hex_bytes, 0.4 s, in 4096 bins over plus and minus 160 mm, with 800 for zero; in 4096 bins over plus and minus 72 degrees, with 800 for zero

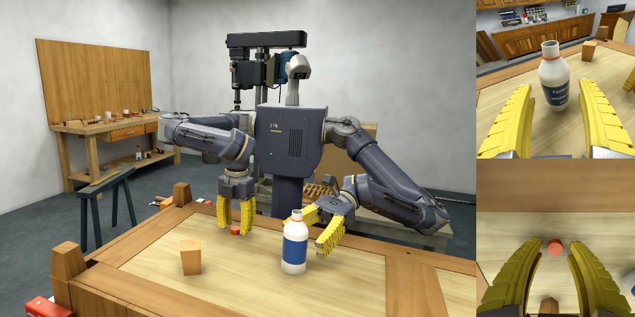R 0 426 785, 0 100 0, 86 0 -51, 49. L 157 376 636, -75 31 -58, -61 0 79, 81. Camera 1502, 0 27 96, 100 -2 0

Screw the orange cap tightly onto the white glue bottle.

80380284C8028037F2EB18087FE9558027FE7FDA0A
